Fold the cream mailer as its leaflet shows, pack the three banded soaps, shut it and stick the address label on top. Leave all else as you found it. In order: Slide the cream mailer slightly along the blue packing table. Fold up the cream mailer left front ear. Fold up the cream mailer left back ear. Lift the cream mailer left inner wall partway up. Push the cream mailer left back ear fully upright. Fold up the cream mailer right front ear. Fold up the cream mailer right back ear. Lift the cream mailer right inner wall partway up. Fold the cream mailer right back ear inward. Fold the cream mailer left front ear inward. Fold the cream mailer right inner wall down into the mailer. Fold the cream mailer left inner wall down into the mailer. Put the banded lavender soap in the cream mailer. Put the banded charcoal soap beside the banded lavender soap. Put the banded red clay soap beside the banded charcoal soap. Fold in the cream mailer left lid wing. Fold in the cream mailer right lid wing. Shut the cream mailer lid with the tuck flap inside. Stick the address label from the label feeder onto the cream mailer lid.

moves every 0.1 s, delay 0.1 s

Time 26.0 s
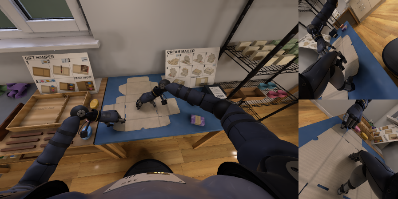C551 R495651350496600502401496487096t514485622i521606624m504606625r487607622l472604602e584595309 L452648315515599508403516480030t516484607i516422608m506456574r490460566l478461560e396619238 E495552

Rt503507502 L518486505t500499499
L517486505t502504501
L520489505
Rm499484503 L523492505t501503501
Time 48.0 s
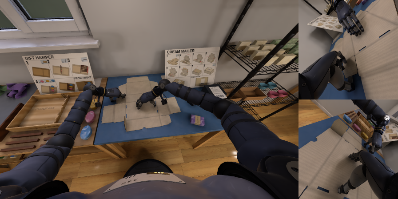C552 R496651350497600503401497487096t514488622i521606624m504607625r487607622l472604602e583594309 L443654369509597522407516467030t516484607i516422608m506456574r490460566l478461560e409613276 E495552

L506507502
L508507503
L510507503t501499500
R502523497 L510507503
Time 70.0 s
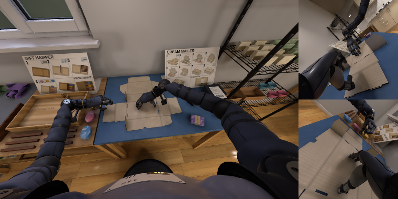C552 R496651350498600502401498488096t515487622i521606624m504612624r487607622l472604602e583594309 L434642344556579524423561480028t516483606i516422608m506456574r490460566l478461560e400619256 E495552

Rm500495502 L488499502496500512500
Rm499494502 L482509501496500516500
Rm499493503 L482517501495500517500
Rt499506501m499492503 L488526501495500518500
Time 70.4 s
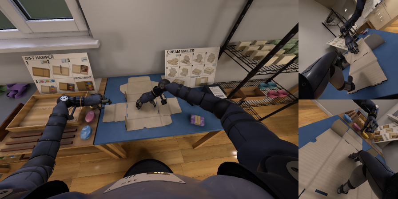C552 R496651350498600502401498488096t515486622i521606624m504612624r487607622l472604602e583594309 L428643343541589520414545478029t516483607i516422608m506456574r490460566l478461560e395615256 E495552

Rm499491503 L496529502495500518500
Rm499490503 L501526503496500516500
Rm500489503 L503519504497500512500
Rm500488503 L506512503498500507500
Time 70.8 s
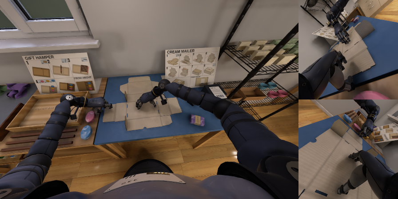C552 R496651350497600502401497488096t515486622i521606624m504611624r487607622l472604602e583594309 L426653343519597514405521476029t516484607i516422608m506456574r490460566l478461560e394614257 E495552

Rm500487503 L509506503
Rm500487503 L507505503
Rm500486503 L505505503t501500500
Rm500485503 Lt501500500
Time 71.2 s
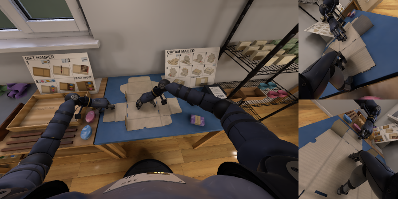C551 R496651350497600502401497488096t515485621i521606624m504610624r487607622l472604602e584594309 L428654344514598513405516475030t515485607i516422608m506456574r490460566l478461560e395614258 E495552

R504521498
Rm500484503 Lt501499500
Rm501483504
hold
Rm501482504
Rm501481504 Lt501498499
hold
Rm501480503 Lt501497499
Rt500508501m501479503
Rm501478503
hold
Rm502477503
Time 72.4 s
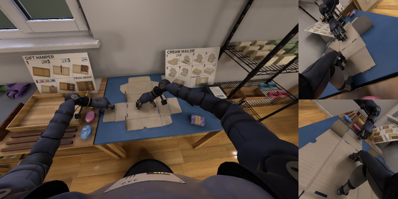C552 R495651350496600502401497488096t515484621i521606624m504609625r487607622l472604602e584595309 L428654344513598513404516475030t516484607i516422608m506456574r490460566l478461560e395614258 E495552

Rt501508502
Rm502476503
hold
R505522498t501509502m501476503
Rm501475503
Rt500510503
Rm501475503
Rt501510503m501475503 Lt501497499
Rt501511503m502475503
hold
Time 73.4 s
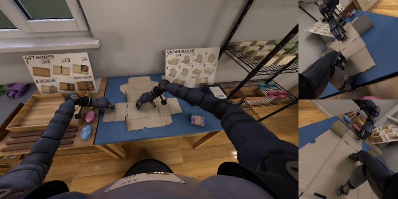C552 R495651350496600502401496488096t515484621i521606624m504607625r487607622l472604602e584595309 L428654344513598513404516475029t516484607i516422608m506456574r490460566l478461560e395614258 E495552

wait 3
Rm501474502
Rt501510502
Rt501509502
Lt501498500
hold
L507506502
R506522498t501508501m502473502 L508505502500500497500
L508500502501500491500t500498499
L507494502503500484500
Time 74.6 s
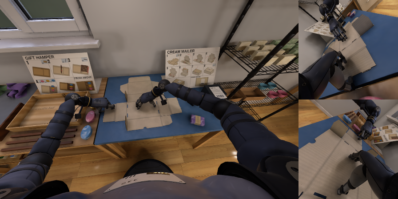C552 R495651350496600502401496488096t515484621i521606624m504607625r487607622l472604602e584595309 L428654344515598514405518475030t516485607i516422608m506456574r490460566l478461560e395614257 E495552

R507522498 L508490502504500480500t501496498
L507486502505500480500
Rm500483502 L507485503504500481500
Rm500486503 L507485503504500482500t501496498
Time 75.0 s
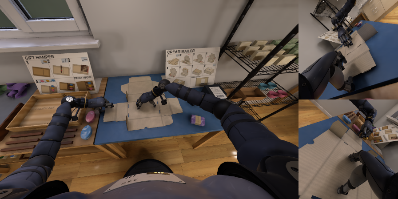C552 R495651350496600502401496488096t515486621i521606624m505597625r487607622l472604602e584595309 L430648344539590520413543477030t516485607i516422608m506456574r490460566l478461560e398616256 E495552

Rm500488503 L510486503503500485500t500496498
Rm500492503 L512488503502500489500
Rm500494503 L509489504501500493500t500501500
Rm500496503 L506492503501500495500t500503501
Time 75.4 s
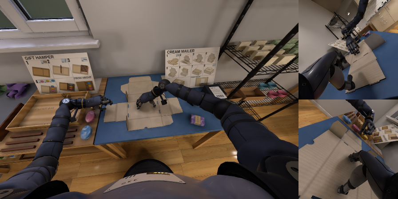C552 R495650349495600502401496488096t515488622i521606624m505597626r487607622l472604602e583595309 L433641344555580523422559480026t516480606i516422608m506456574r490460566l478461560e400618255 E495552

Rm499497503 L503496503
Rm499499503
Rm499501502
Rm499502502 L500502503
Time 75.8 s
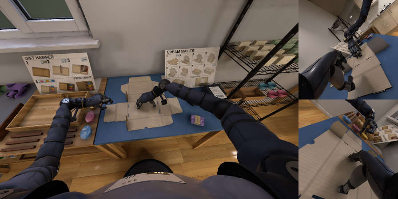C552 R495650350495600502401496488096t515489622i521606624m505598627r487607622l472604602e584595309 L435639344557578524424562480029t516483607i516422608m506456574r490460566l478461560e400619255 E495552

Rm499504502
Rm499506502
Rt501502501m498507501
Rm498509501
Rm498510500
Rm498512500
Rm498513499
Rm498515499
Rt502501500m498516499
Rm497517499
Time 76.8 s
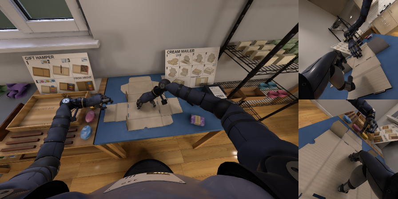C552 R496650350497600502401497488096t515491623i521606624m505600626r487607622l472604602e584594309 L435639344557578524424562480029t516483607i516422608m506456574r490460566l478461560e400619255 E495552

Rm497518498
Rm497519498
Rm498514497
Rm500504499
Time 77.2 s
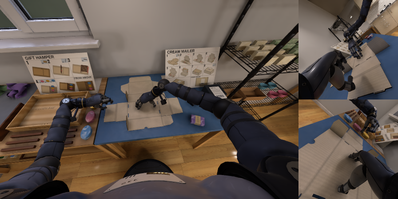C552 R496651349499600502401499488096t515490622i521606624m502617624r487607622l472604602e583594310 L435639344558578524424562480029t516483607i516422608m506456574r490460566l478461560e401619255 E495552

Rt503502500m500501500 L501502503
Rm501498501
Rt503502501m501495502
Rt503502501m501492503
Rm501490503
Rm501488503
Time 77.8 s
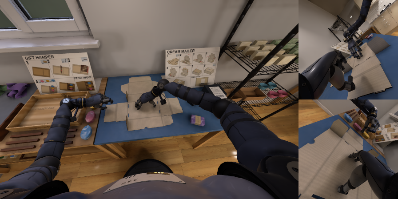C552 R495651349499600502401499488096t515489622i521605624m502617623r487607622l472604602e583594310 L435639344557578524424562480029t516483607i516422608m506456574r490460566l478461560e401619255 E495552

Rm502487503
Rm502485504
Rm502483504
Rm502481504
Rm502479504
Rm503477504
Rm503476504
Rt503504501i499501499m502475503
Ri499502499m502475503
Rm502474503 L500501502
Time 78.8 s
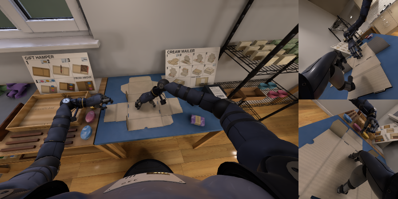C552 R495651349498600502401498488096t516487622i521605624m504612624r487607622l472604602e583594309 L435639344557578524424562480029t516483607i516422608m506456574r490460566l478461560e401619255 E495552

Rm502475503
Ri501499500m501474503
Ri501499501
Rm501474503
hold
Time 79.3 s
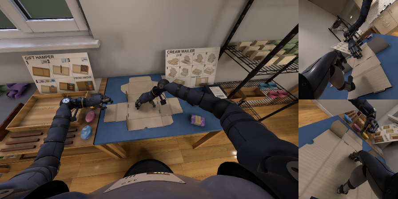C552 R495651349497600502401498487096t516486622i521606624m504608624r487607622l472604602e583594309 L435639344558578524424562480029t516483607i516422608m506456574r490460566l478461560e401619255 E495552

hold
Rm501475503
hold
Rm500475503
Rt502508503i500498501m500477503r500499500
R508512498t500519504i500487501m500484501r500491500l500493504 L499503502499500501500
R508496498498498496500t499522503i500485501m500486500r500488500l500491505 L497506502
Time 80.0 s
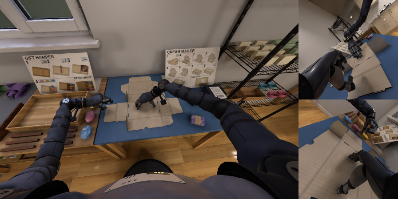C552 R495651349497600502401497487096t515488623i521602625m504606625r488604622l472603603e584594309 L435639344557579524424562480029t516483607i516422608m506456574r490460566l478461560e401619255 E495552

R504486500t500519502i500488500m500488500r500488500l501491504 L495508501499500502500
R495482503t500511500i500490500m500490500r500488500l501490504 L494508499
R490482505t500509499i500488500m500488500r500488500l500492503 L493508498500500503500
R488483507t500510500i500488500m500488500r500488500l500487502 L493509498500500503500
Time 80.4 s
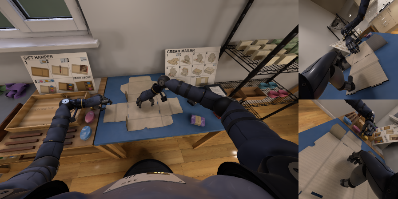C552 R494644349500600501401500486062t515509625i521585626m504588625r488588622l472590609e582591310 L432642343555580523422559480029t516483607i516422608m506456574r490460566l478461560e400618254 E495552

R487481509t500510500i500489500m500488500r500488500l500487500 L493510499499500503500
R486480509t500510500i500488500m500488500r500488500l500490499 L494510499
R485480509t500509500i500489500m500488500r500488500l500491499 L494508499499500502500
R483481508t500509500i500494500m500493500r500493500 L495506499
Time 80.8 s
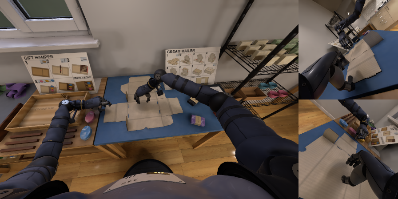C552 R488636353500600500401500486035t515521624i521570626m504572626r488573622l472576609e576587314 L429646342552582522420556479029t516483607i516422608m506456574r490460566l478461560e399618254 E495552

R482483510t500503500i500496500m500495500r500495500l500494500e482488510 L496506499500500502500
R480485510t500504500m500496500r500497500l500495500e479488510 L497506499
R478489511t500506498i500495499m500497499 L497504500500500501500
R477493511t501518495i499490497m500495498
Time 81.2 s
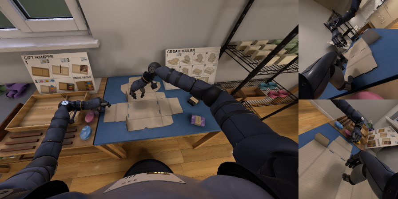C552 R480629357500600500401500486024t515527624i521565625m504566625r488567622l472569609e567583318 L428648342551583522419555479029t516483607i516422608m506456574r490460566l478461560e399617254 E495552

R476496511t499500500i500501500m500499500 L500500500
R475497511t500495502i500504501m500501501
R475499510
R475500511t500496501
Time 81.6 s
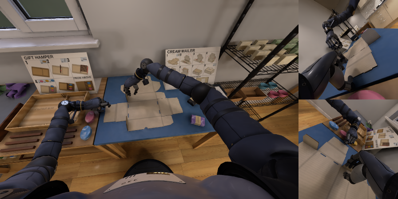C552 R469628361500600500401500485022t515528624i521566625m504566625r488567622l472568609e554581319 L428648342550584522419555479029t516483607i516422608m506456574r490460566l478461560e399617254 E495552

R476503511
R478509509e468493499
R484516507e475494498
R491519505e483497497
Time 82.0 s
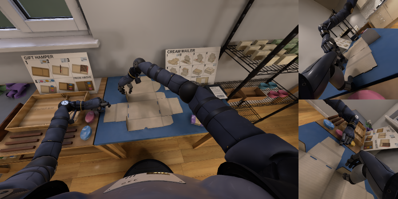C552 R460632365500600500401500485024t515527625i521566625m504566625r488567622l472568609e541578319 L428648342550583522419555479029t516483607i516422608m506456574r490460566l478461560e399617254 E495552

R496519502e489500498
R498518500e493501498
R500516500e495501499
R500513501e496502498
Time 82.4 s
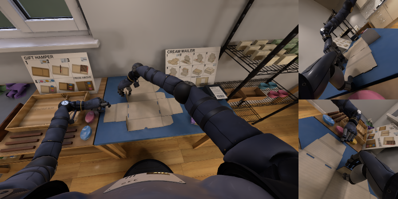C552 R459640366500600500401500485024t515527625i521566625m504566625r488567622l472568609e537578318 L428648342551583522419555479029t516483607i516422608m506456574r490460566l478461560e399617254 E495552

R500508500e497502499
R500504499
hold
hold
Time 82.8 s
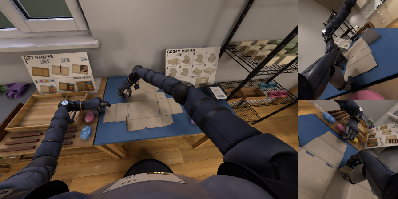C552 R459642366500600500401500485024t515527625i521566625m504566625r488567622l472568609e536578317 L428648342551583522419555479029t516483607i516422608m506456574r490460566l478461560e399617254 E495552

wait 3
L501499498
L501498497
hold
hold
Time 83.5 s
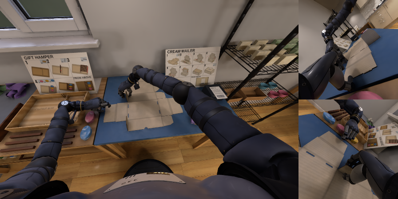C552 R459642366500600500401500485024t515527625i521566625m504566625r488567622l472568609e536578317 L428648342550583522419555479029t516483607i516422608m506456574r490460566l478461560e398618253 E495552

hold
Rt500506500i500495500m500495500r500495500l500496500
hold
Rt500506500i500494500m500494500r500495500l500495500 L501500500
Rt500505500i500494500m500494500r500495500l500496500
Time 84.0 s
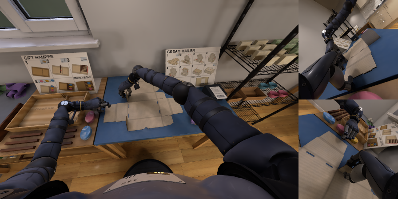C552 R459642366500600500401500485014t515533625i521561626m504561626r488562622l472564609e536578317 L428648342551583522419555479029t516483607i516422608m506456574r490460566l478461560e399618253 E495552

Rt500505500i500494500m500494500r500495500l500496500
Rt500505500i500494500m500494500r500495500l500496500 L500500500
Rt500505500i500494500m500494500r500494500l500496500
Rt500505500i500494500m500495500r500495500l500496500
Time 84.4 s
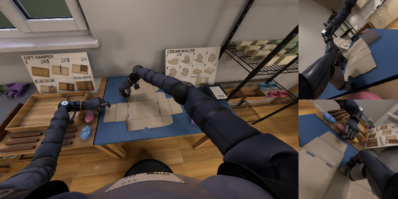C552 R459642366500600500401500485002t515538625i521554626m504554626r488556622l472559609e536578317 L428648342551583522419555479029t516483607i516422608m506456574r490460566l478461560e399618253 E495552

Rt500506498i500496499m500498499r500492500l500493500
Rt502519492i499491496m500496497l500492500
Rt504530484i499486492m500493495r501495498
Rt505534482i499484491m501492495r501493497l501497500
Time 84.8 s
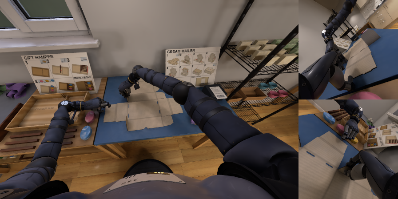C552 R459642366500600500401500485000t515540624i521552625m504553625r487552623l472551609e536578317 L428648342551583522419555479029t516483607i516422608m506456574r490460566l478461560e399618253 E495552

R500497500t504533483i498483492m501491496
R500493500t503531484i499481491r501495498l501499500
R501489501i501479491r501496498
R501487501
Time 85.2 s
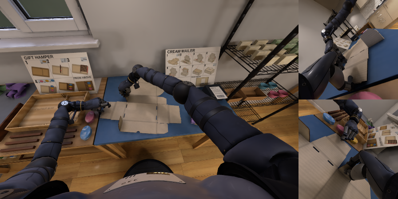C552 R459639366500600500401500485000t516542624i520554626m504552625r488549622l473550609e537577318 L428648342551583522419555479029t516483607i516422608m506456574r490460566l478461560e399618253 E495552

R501487500
R501491500
R500495500 Lt499501500
hold
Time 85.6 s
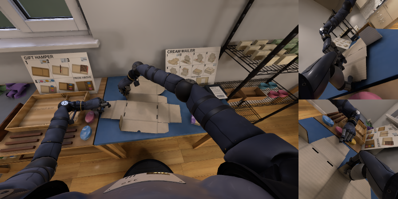C552 R459636366500600500401500486000t517541624i522554626m504551625r488549621l473549609e539576319 L428648342550583522419555479029t516483607i516422608m506456574r490460566l478461560e398618253 E495552

hold
R500499500
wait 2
R500500500500496500500t500530484m500493496l500499500
R500500500500493500500
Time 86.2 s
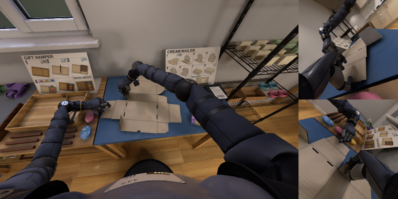C552 R459635366500600500401500485000t517541624i522554626m504551625r488549621l473549609e537576319 L428648342550584522419555479029t516484607i516422608m506456574r490460566l478461560e398618253 E495552

R500499500500491500500
R500499500500491500500
R500499500500491500500
R500500499500491500500
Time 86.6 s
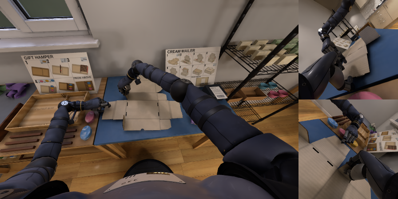C552 R459635366500600500404500472000t517541624i522554626m504551625r488549621l473549609e530574317 L428648342550584522419555479029t516484607i516422608m506456574r490460566l478461560e399618253 E495552

hold
hold
R501499500
hold
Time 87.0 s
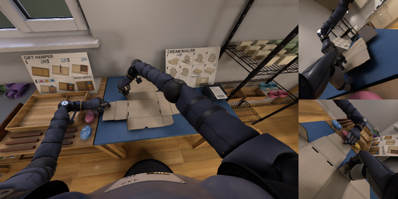C552 R459635366500600500406500466000t517541624i522554626m504551625r488549621l473549609e527573316 L428648342551583522419555479029t516484607i516422608m506456574r490460566l478461560e399618253 E495552

Rt499530484i497478489
L501500500
L507500501
L514500502
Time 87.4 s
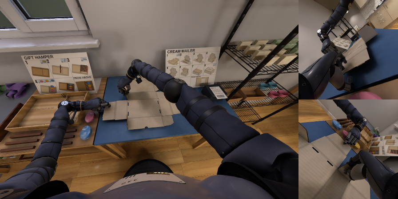C552 R459635366500600500406500466000t516541624i520554626m504551625r488549621l473549609e527573316 L428648342551583522419555479029t516484607i516422608m506456574r490460566l478461560e399618253 E495552

L518500502
R500500500 L518500502500501501500
R500502499 L514501502499500503500
R500505498 L510501501499500506500e497498500
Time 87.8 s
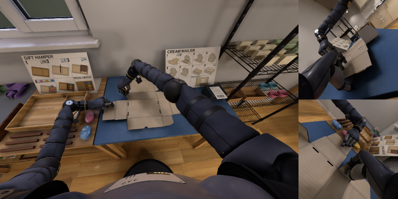C552 R459635366500600500406500466000t516541624i520554626m504551625r488549621l473549609e526573316 L435648343550584521418554479029t516484607i516422608m506456574r490460566l478461560e401619254 E495552

R501508498 L506504500497500511500
R500509498t499530485 L504506501496500515500
R500509498 L502506501496500516500
R500507498t499523489i499483492m501495497r501497499 L502505501497500514500t501500500
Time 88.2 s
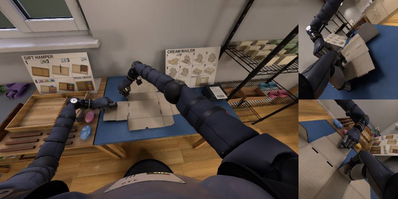C552 R459639365500600500406500466000t516541624i520554626m504551625r488549621l473549609e526575315 L437651343534592517410538477030t516484607i516422608m506456574r490460566l478461560e398617255 E495552

R500504499t499508497i500494498m500498499r500499500 L501503500499500509500
Rt500499500i501501500m500501500r500501500l500501500
Rt501498500i503502500m500502500r500502500l500502500
Rt501497500i501503500m500503500r500504500l500503500
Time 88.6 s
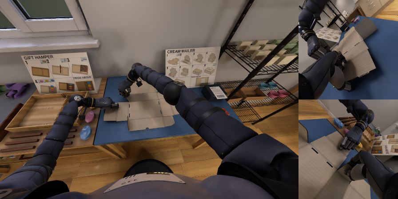C552 R459640365500600500406500466000t516539624i520555626m504553625r487550622l472549609e526576315 L437652343524596515407527476030t517484607i516422608m506456574r490460566l478461560e398616255 E495552

Rt500497500i500504500m500504500r500504500l500505500
Rt500487500i500512500m500512500r500514500l500517500 Lt499499500
Rt499487500i501513499m500515500r500518500l500520500
hold
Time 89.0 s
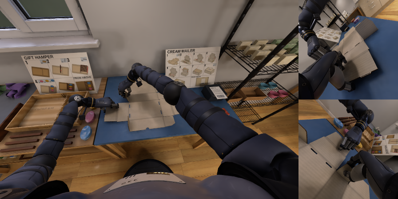C552 R459640365500600500406500466016t516531624i520563626m504561625r487559622l472560609e526576315 L437652343524596515407527476029t516484607i516422608m506456574r490460566l478461560e398616255 E495552

hold
Ri500501500
hold
hold
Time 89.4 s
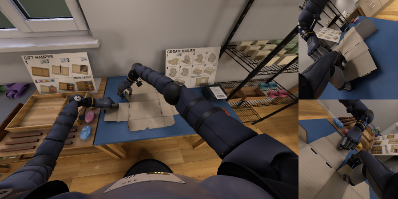C552 R459640365500600500406500466031t515524624i521570625m504570625r487571622l472572609e526576315 L437652343524596515407528476029t516483607i516422608m506456574r490460566l478461560e398616255 E495552

R500500500500504500500 Lt500501500
R500500499500507500500t500495500i500505500m500505500r500504500l500505500
R503499491500508500500t500487500i500513500m500513500r500512500l501511500
R505498481500508500500l501509500e547506510
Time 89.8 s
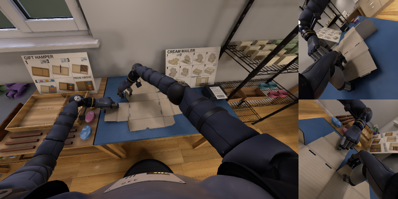C552 R460640364500600501403500474041t515520624i521575625m504575625r487575622l472577609e535578317 L437652343524596515407528476030t516484607i516422608m506456574r490460566l478461560e398616255 E495552

R507497476500508500500r500508500l501506500e546502509
R508497471499507500500l500504500e542501505
R510498459499505501500e545501503
R519501455499503501500 L500499500
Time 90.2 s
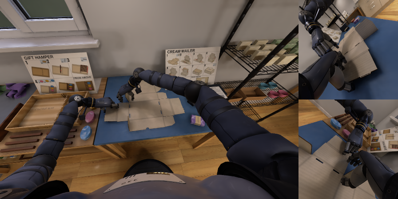C552 R463639351500600501401500484057t515511624i521583625m504583625r487583622l473585609e555579320 L437652343524596515407528476030t516485607i516422608m506456574r490460566l478461560e398616255 E495552

R535505470l500501500
R548509490
R552513505 Lt500499500
R547515510e534504490
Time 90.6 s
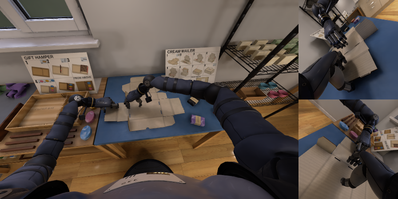C552 R481643345499600500401499486057t515511624i521583625m504583625r487583622l473586609e575581317 L437652343524596515407528476030t516484607i516422608m506456574r490460566l478461560e397616255 E495552

R536517510
R523517507
R511517503
R503516501 Lt501500499
